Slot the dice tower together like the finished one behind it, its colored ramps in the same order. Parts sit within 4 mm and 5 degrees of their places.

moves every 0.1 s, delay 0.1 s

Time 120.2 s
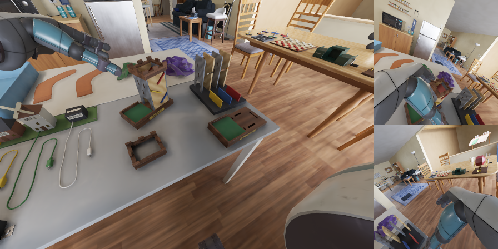C549 R614520334440562550567505574119t521486652i530630654m506630655e667574222 L451529334569557544553502415119t521513652i530370654m506370654e354568229 E473549

hold
R500499500 L500498500
R500495500e500498502 L500495500e503501503
R500491499e500494504 L500490499e506500504
R500487499e501491505 L501486499e507496503
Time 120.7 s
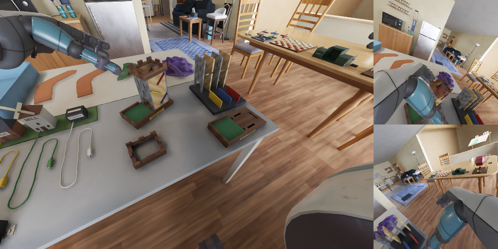C549 R614519334440562551567505574119t521486652i530630654m506630655e667574222 L450528334569557545553502415119t521513652i530370654m506370654e354569230 E473549

R500483500e501487505 L500482500e506491502
R500479500500500500500e502483506 L500479500e506487502
R500476500e503480508 L500476500e506484503
R500472500e503479511 L500473500e506482505
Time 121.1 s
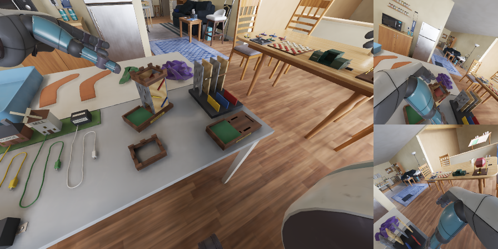C549 R613519336439561551567505574119t521486652i530630654m506630655e667577227 L450528336569557544553502415119t521513652i530370654m506370654e356574233 E473549

R500473500e503479509 L500473500e505481504
R500478500e502481505 L500477500e504482501
R500480500e501483504 L500479500501500500500e503483499
R500479500e501483506 L500479500e503482500
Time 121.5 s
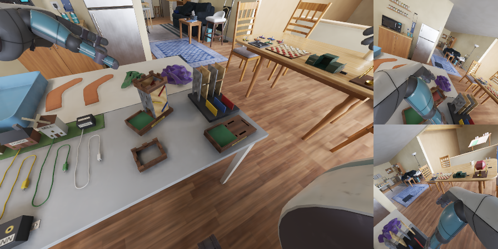C549 R612518338439561551567505574119t521486652i530630654m506630655e667578233 L448527338569557544553502415119t521513652i530370654m506370654e357575237 E473549

R500479500e501483506 L500480500e503482501
R500481500e500484505 L500481500e503483501
R500481500e500485504 L500481500e503483500
R500479500501500500500e500483506 L500478500e504481501
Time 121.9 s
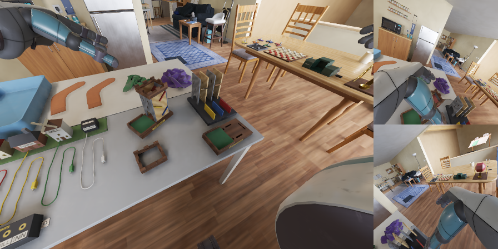C549 R611518340439561551567505574119t521486652i530630654m506630655e667578237 L448526339569556545553502415119t521513652i530370654m506370654e358575238 E473549

R500478500e500483506 L500478500e503480501
R500480500e501483506 L500479500e503481500
R500482500e500484504 L501482500e503483499
R500480500e500483505 L501480499e504481499
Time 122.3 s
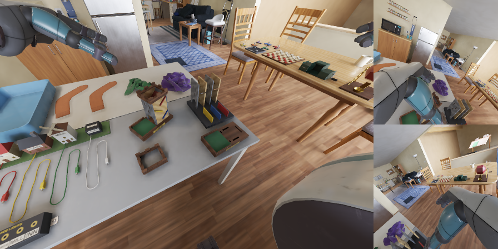C549 R610518342439561551567504574119t521486652i530630654m506630655e666580242 L447526341569556545553502415119t521513652i530370654m506370654e358577241 E473549

R500479500e500483505 L500479499500500501500e503480498
R500478499e500482506 L500477500e503479498
R500478499e500482506 L500477500e504479497
R500478500e500481505 L500477500e504478495
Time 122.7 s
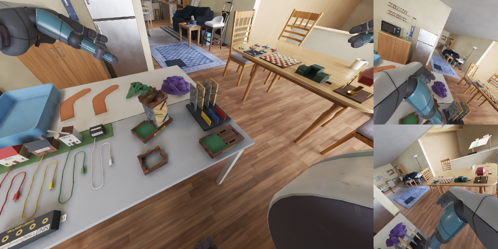C549 R609519344439561551567504574119t521486652i530630654m506630655e664583247 L445527344569557545553503415119t521513652i530370654m506370654e358579243 E473549

R500477500e500480505 L500477500e504477494
R500476500500500500500e500480506 L500476499501500500500e504476493
R500477499e500481506 L500476499e505477493
R500479499e500483505 L500479499e506478493
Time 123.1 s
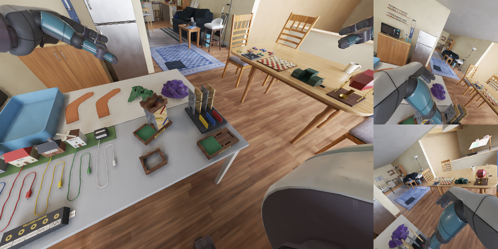C549 R606521349439561551567504574119t521486652i530630654m506630655e662587254 L443528348569556545553504415119t521513652i530370654m506370654e358581245 E473549

R500479500e500483505 L500479500e506478492
R500480501500500500500e500483506 L500480500e507478491
R500481501e500483507 L500481500e508479491
R500484501e499485507 L500485501e509482490
